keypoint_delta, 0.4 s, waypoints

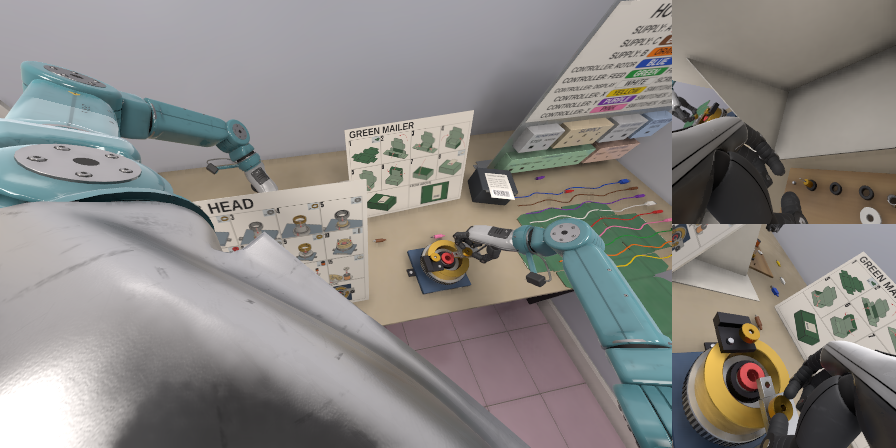R 366 573 261, 1 100 0, -70 0 71, 10, tips 17 30 105, 18 66 107, 7 44 73. L -201 568 415, 0 100 0, -75 0 66, 11, tips 17 -28 107, 18 -66 107, 6 -44 74. Base. Head 39 58. Camera 674, 0 85 53, 100 0 0

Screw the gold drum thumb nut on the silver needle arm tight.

R500501499490500504511500497t500503499i500496499m500500496 L500500500497500503503500497t500500500i500500500m499500500 B500500500
